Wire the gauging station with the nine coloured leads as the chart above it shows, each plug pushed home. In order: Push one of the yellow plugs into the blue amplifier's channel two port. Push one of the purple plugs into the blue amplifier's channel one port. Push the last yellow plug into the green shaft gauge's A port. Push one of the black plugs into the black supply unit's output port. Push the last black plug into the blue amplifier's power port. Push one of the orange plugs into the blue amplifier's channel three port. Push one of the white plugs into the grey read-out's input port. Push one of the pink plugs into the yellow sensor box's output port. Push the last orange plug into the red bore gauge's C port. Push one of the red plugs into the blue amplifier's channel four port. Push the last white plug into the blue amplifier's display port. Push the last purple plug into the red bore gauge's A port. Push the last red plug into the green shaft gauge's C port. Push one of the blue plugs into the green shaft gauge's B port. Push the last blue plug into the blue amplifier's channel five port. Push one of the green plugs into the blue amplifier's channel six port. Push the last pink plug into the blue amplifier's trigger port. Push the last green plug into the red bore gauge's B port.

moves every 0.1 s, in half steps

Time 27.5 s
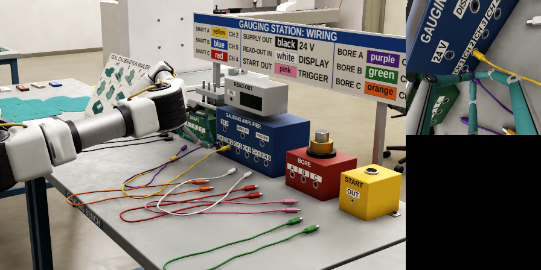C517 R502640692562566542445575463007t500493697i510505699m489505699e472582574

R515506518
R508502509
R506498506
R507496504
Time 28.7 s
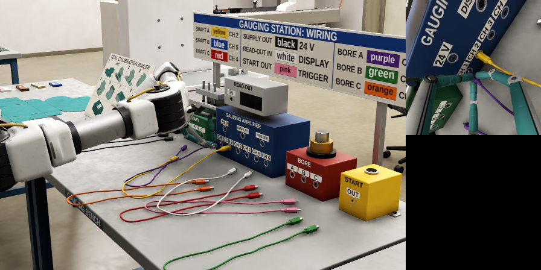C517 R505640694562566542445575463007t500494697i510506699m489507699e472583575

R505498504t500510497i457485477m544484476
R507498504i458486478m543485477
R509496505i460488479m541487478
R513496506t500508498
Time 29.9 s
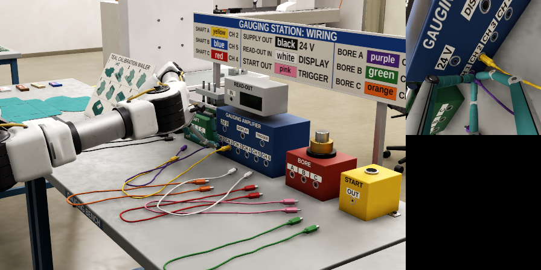C517 R506640695562566542445575463006t500497697i509507698m489507698e472583576

hold
Rm543487478
Ri458488478
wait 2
R500498500498500499500t500502499i478493491m523492491
Rt500499500i500500501m500500501
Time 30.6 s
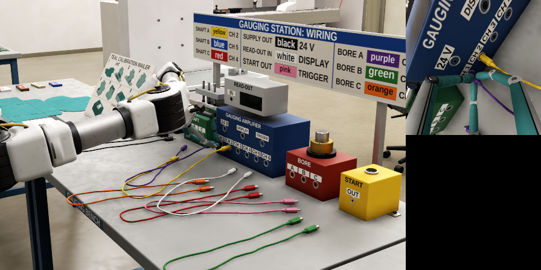C517 R506640695562566542446575463006t500496697i509507698m489507699e472583576

R498498499i501500500m499500500
Rt500499500i501501500m499501500
Rt500498500i501501499m500501499
Rt500497500i502501499m499501499
R498498499t500487501i508504500m493505499
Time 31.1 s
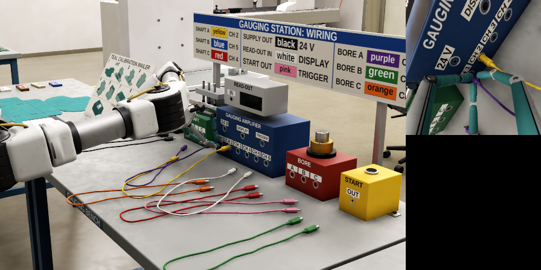C517 R506640695563566542446575463012t500493697i512508698m485509699e472583576

Rt500481502i513506501m486508500
Rt500483502i510505501m489506501
Rm496502501
Rt500491502m502499500
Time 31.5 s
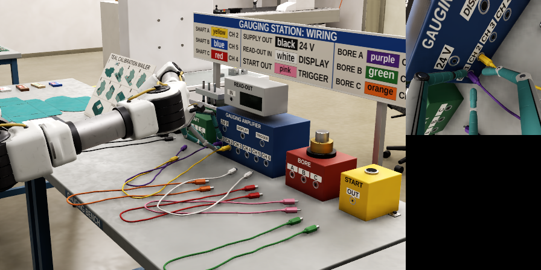C517 R506640694562566542446575463040t500479698i523514699m474515699e472583576

Rt500490502i501500500m502498500
R499496502t500489502m501499500
Rt500488503
R496490499t500487503
R492482497t500487503
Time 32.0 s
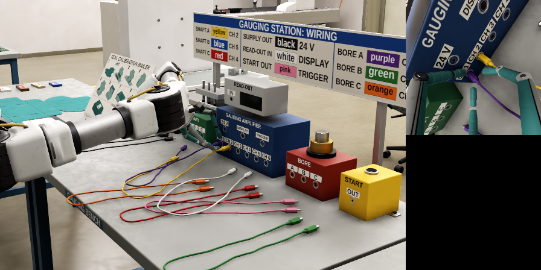C517 R505640694562566542446575463041t500475699i524514699m475514699e472583576

R484466491500496500500t500486503
R474450483497490503500
R459446470494482506500
R441454455491474509500
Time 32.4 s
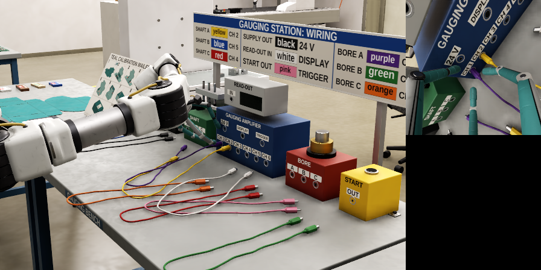C517 R501633691559568544447573458049t500463701i524514699m475514699e473580572

R426470444488468511500t500506498
R416488436488466511500t500509498
R413500433485464512500
R411506431485464512500
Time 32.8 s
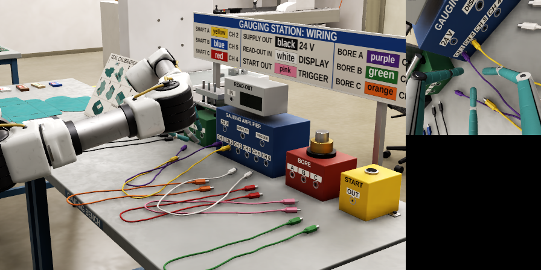C517 R488632681546574549452567444044t500471700i524514699m475514699e478578561

R416508436485464512500t500501500e522504440
R425508448485464512500
R443506468487468513500
R472504491488472511500
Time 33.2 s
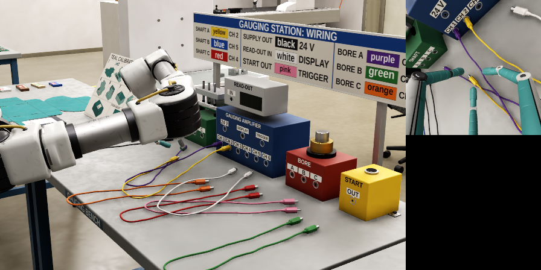C517 R475634673531580551460560431043t500472700i524514699m475514699e481578552

R492502506491480508500
R501500509494488504500
hold
hold
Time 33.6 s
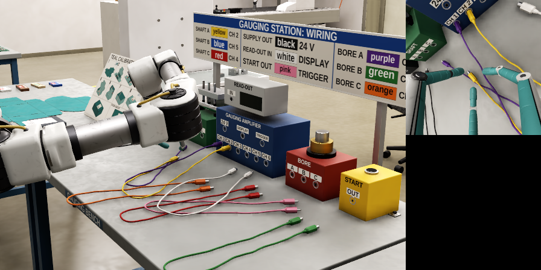C517 R475634674525583550464556426043t500472700i524514699m475514699e482580552

hold
hold
B500503500
B498510500
B496522500
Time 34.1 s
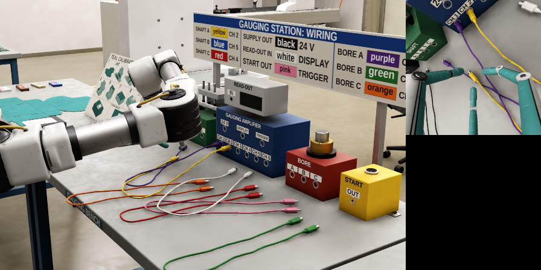C517 R474634675525582551463557426043t500472700i524514699m475514699e481580554

B494534500
B493545500
B492554500
B490561499
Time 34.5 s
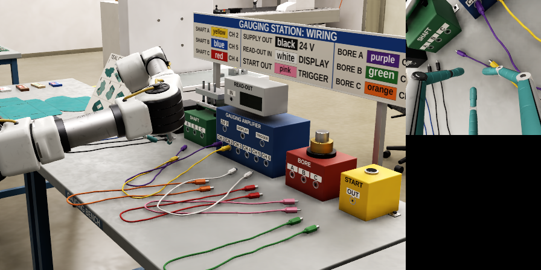C517 R463634692525583551463557426043t500472700i524514699m475514699e471580570

B489565499
B489567500
B489568500
B489567500
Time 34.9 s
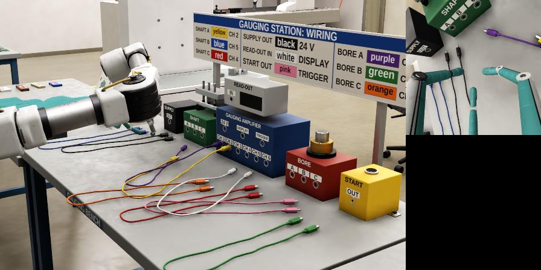C517 R448634716525583550463556426043t500472700i524514699m475514699e456580592

B489564500
B491559500
B492551499
B493542499
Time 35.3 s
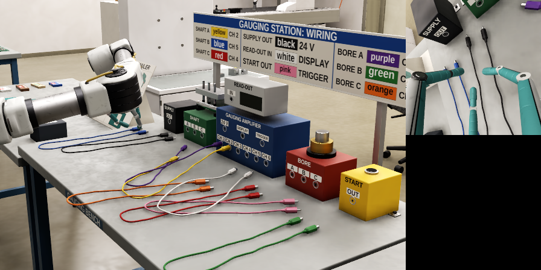C517 R436634736526583550463556426043t500472700i524514699m475514699e443580612

B494531500
B497519501
R500496494
hold
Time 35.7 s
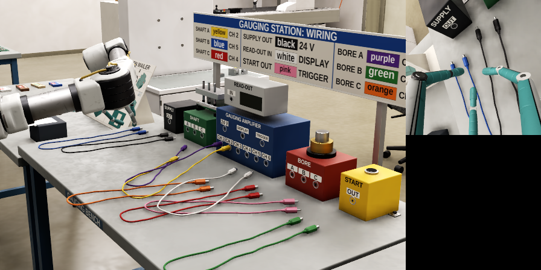C517 R432634742526583550463556426043t500472700i524514699m475514699e438580619

hold
hold
hold
R498498499 B500500500
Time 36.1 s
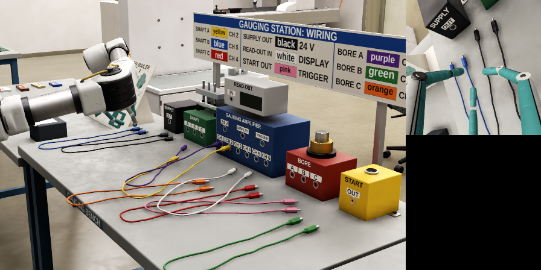C517 R432634741525582551463557426043t500472700i524514699m475514699e438580619

R506498483
R517498461
R530498434
R542498413
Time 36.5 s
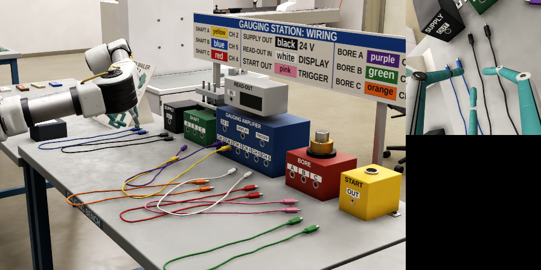C517 R435634734526582551463557426043t500472700i524514699m475514699e440580614

R550498394
R556498384
R559500379
R560500377e500520367
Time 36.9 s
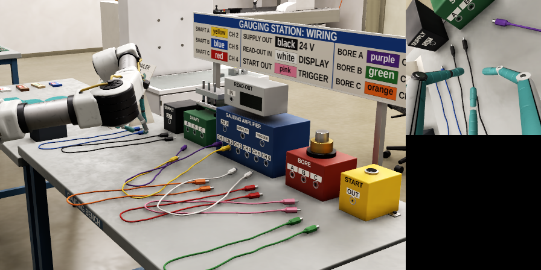C517 R444634718526582551463557426043t500472700i524514699m475514699e442583594

R559500374e492518367
R559498374e485518368
R560498377e478524368
R562500377e472528375
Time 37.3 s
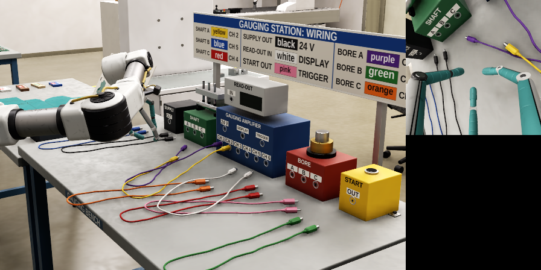C517 R455634695526582551463557426043t500472700i524514699m475514699e441586573

R563500380e466528379
R564504384e464526393
R559516410e470526418
R553528442
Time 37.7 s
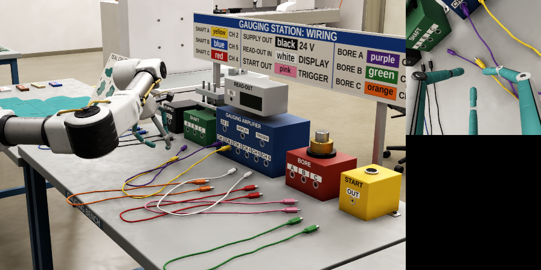C517 R465636677525582551463557426043t500472700i524514699m475514699e435590555

R537530478
R521524501
R508512507
hold
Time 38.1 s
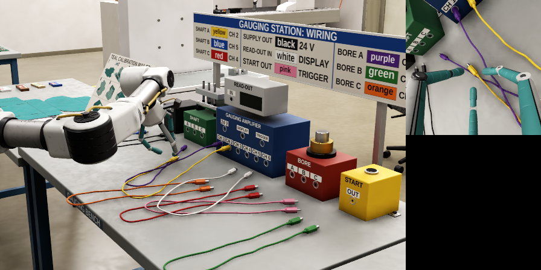C517 R470640676525583551463556426043t500472700i524514699m475514699e435592553

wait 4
R497498503
hold
hold
hold
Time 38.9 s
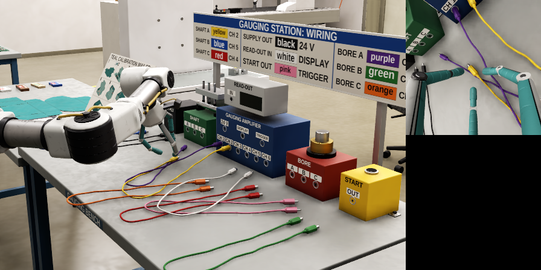C517 R470640677525583550463556426043t500472700i524514699m475514699e435592554

R499498508500504500500t500503500i498499500m502499500
R501500515500510500500t500508500i493496500m507496500
R501504522500516500500t500503499i497498499m503498499
R503508522500518500500t500511497i486492496m514492496
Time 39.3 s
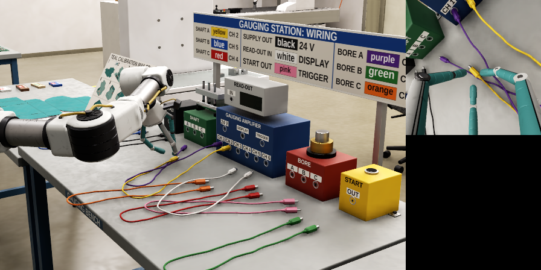C517 R470641679528583549459556428032t500477699i519511699m480511699e436592556

R503512522500518500500t500504500i498499500m502499500
R503518522500518500500t500502501i499499501m501499501
R503526518500514500500t500500501i499500501m501500501
R500532513500510500500t500513496i483490494m517490494
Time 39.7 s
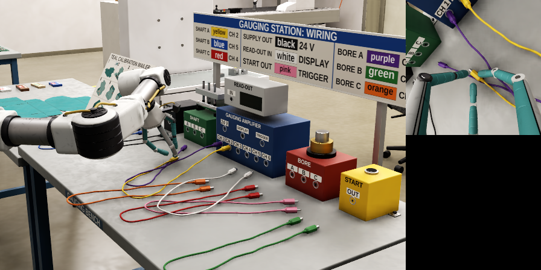C517 R472644681532583547453556432023t500482699i515509699m484509699e437592560

R498532506t500502500i498499500m502499500
R497532503t500497501i505503502m495503502
R497524501
R497518501t500497501
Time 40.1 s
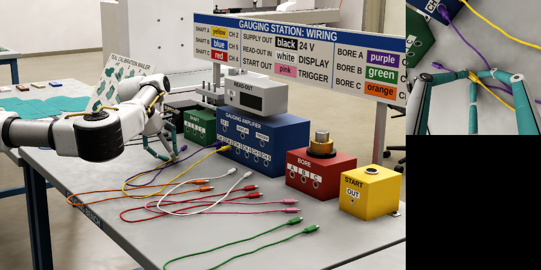C517 R472649682533583546452556433020t500483699i514507699m486507699e438594561

Rm499501501
R499508502i502502501
Ri502503502m498503502
Ri503504502
Rm497504502
Ri504505502m497505502
Rt500505500i498501501m503501501
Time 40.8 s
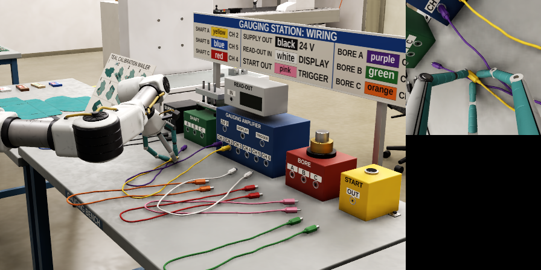C517 R472649682533582546452557433019t500482699i514506698m486506699e438594561

R499508502i497500501m503500501
R499510502t500505500m503500501
Rt500499500i501502501m504499501
Rt500503499i498500500m503500500
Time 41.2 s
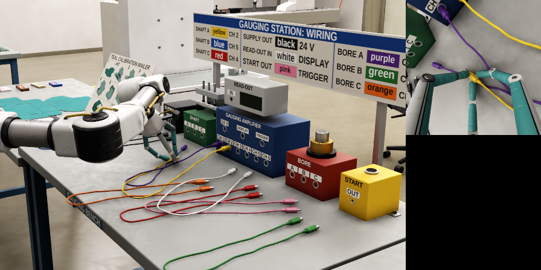C517 R472649682533582546452557433015t500484700i512505699m488505699e438595561

Rt500509497i491497497m509497497
R500504500i490497497
R498494499
R498480499
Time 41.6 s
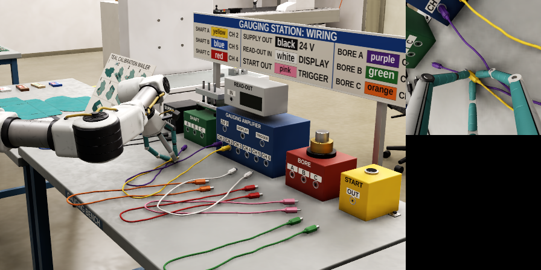C517 R472649682533582546452557433013t500485699i512505699m489504699e438595561

R498464499
R497450501t500507498i490496497m510496496e498476499
R497444501t500506498i489495496m511496496
R496454501t500506498i487494496m513495495
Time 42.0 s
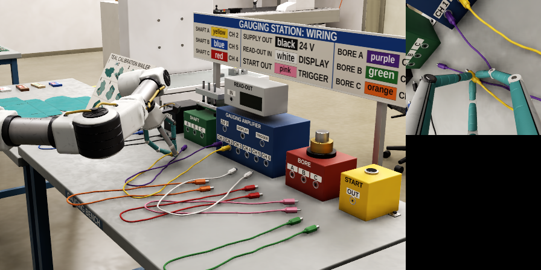C517 R472643682533583546452556433009t500491698i511505699m489504699e438591561

R496470501t500507498i486494495m514494495
Rt500507497i485493494m515493494
Rt500508497i483492493m517492493
hold
